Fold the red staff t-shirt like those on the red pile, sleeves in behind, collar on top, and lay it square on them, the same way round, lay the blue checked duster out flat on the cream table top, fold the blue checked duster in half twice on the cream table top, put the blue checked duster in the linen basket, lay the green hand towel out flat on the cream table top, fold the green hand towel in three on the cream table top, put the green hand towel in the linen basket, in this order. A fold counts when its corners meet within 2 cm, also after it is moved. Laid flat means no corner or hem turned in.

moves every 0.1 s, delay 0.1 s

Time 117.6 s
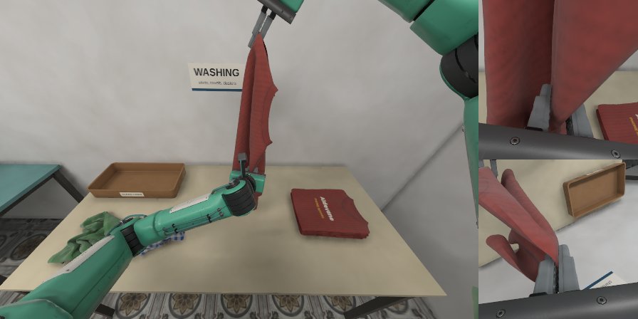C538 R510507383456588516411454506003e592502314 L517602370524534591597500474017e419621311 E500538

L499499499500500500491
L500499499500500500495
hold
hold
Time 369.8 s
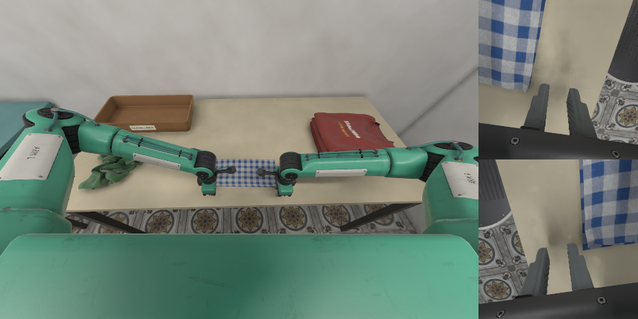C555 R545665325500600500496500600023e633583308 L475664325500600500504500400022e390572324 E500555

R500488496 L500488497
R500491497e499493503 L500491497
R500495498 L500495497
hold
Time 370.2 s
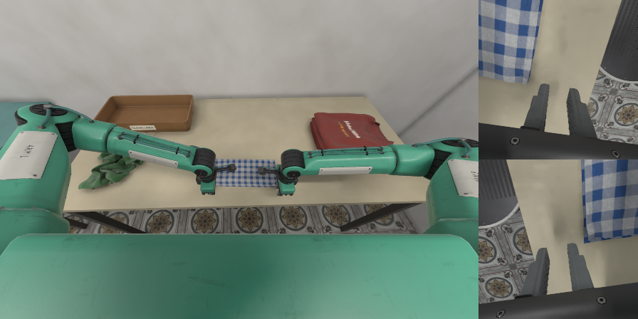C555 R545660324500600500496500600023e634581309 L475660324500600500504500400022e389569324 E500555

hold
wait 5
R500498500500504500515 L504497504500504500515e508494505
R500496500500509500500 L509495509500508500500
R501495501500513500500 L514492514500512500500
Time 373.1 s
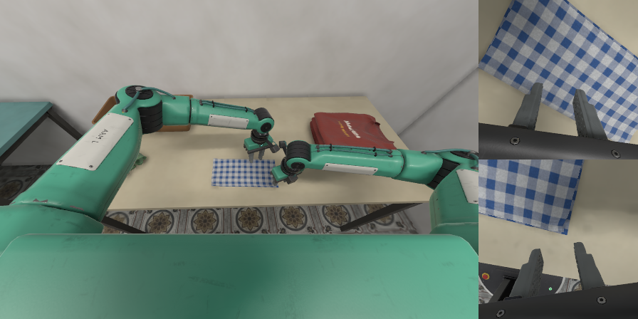C555 R545655332494599508594503535038e637586302 L524653359497599489407493464037e442567339 E500555

R498504507503516503500 L531508509497516500500e546512493
R498504506503515503500 L530507509497515500500e546513490
R498504506503514503500 L527507508497514500500e542514487
R498503505503511502500 L520505507498511500500e537511488
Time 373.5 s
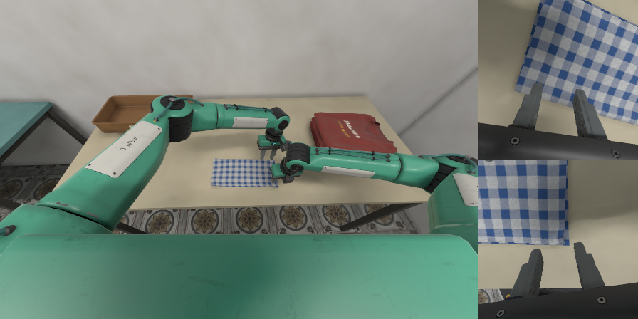C555 R544657335492599514599506512038e637589301 L537657363493599484401491488037e460573336 E500555

R498502503502508502500 L514504504498508500500e528508489
R498500501501504501500 L507501502
hold
L499499499501500499500
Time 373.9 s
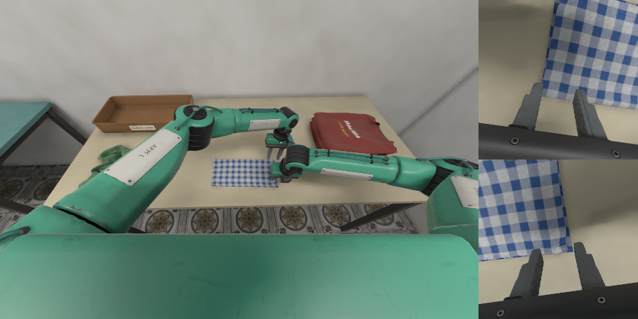C555 R544659337491598517600509499038e636590300 L544659366491598482400491500037e472576332 E500555

hold
hold
R499504499 L499503499
R499509500 L499508499
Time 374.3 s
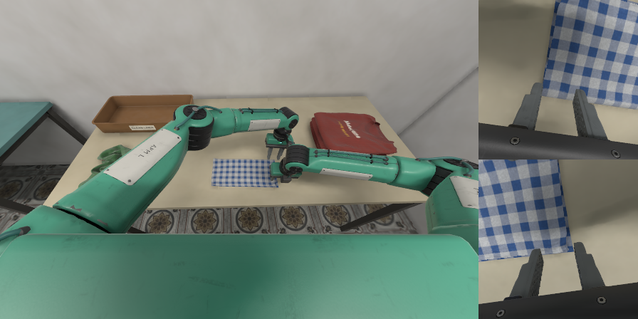C555 R544659337491598517600509499038e637590300 L545659366491598483400491500037e472576332 E500555

R498513501 L500513499
R498516501 L500515499
R499518500 L500517498
R499518500 L499517499
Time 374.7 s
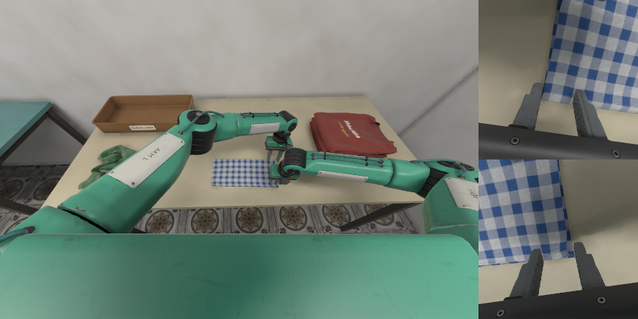C555 R543664338491598517600509499038e635593300 L545664366492598483400491500037e474579330 E500555

R498514501 L499513499
R498509500e497502502 L499508498
L499503499
R499502499
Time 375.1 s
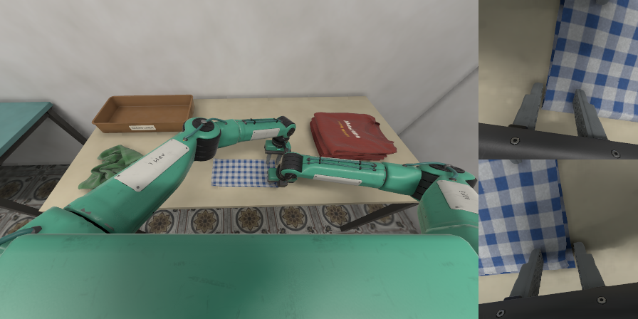C555 R543671338491598517600509499038e634596300 L545670366492598483400492500037e476583329 E500555

hold
hold
R499501499500500501497 L499501499500500501497
hold
hold
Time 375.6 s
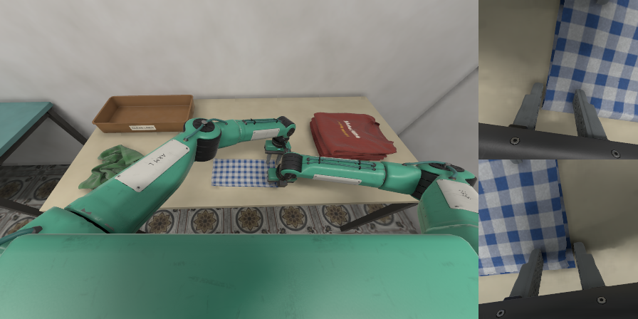C555 R543671339492598518600508499037e634595300 L545670367492598483400492500037e476584329 E500555

R498501499500500500497 L498501499500500500497
hold
R497501499500500501497 L498501499500500500497
hold
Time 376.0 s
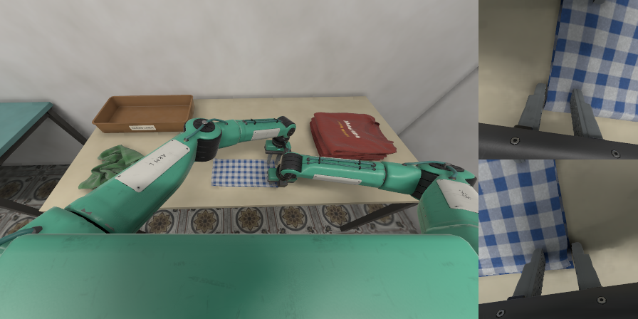C555 R544671339492598518600508499033e634595300 L545670366492598483400492501030e476584329 E500555

R498501499500500501497 L498500499500500501497
hold
R498500499500500501497 L497500499500500500497
hold
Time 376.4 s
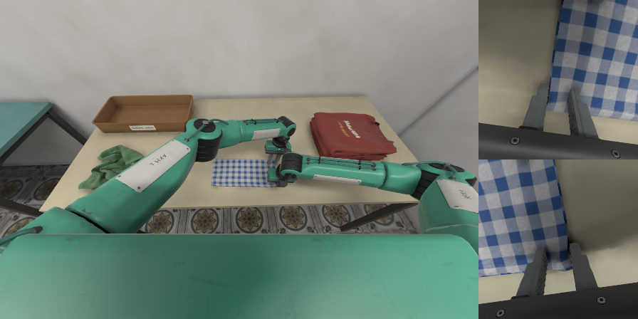C555 R543671339492598518600508499028e634596300 L545670366491598483400491501024e476584328 E500555

R498500499500500500497 L498500499500500500497
hold
R499500499500500500497 L498500499500500501497
hold
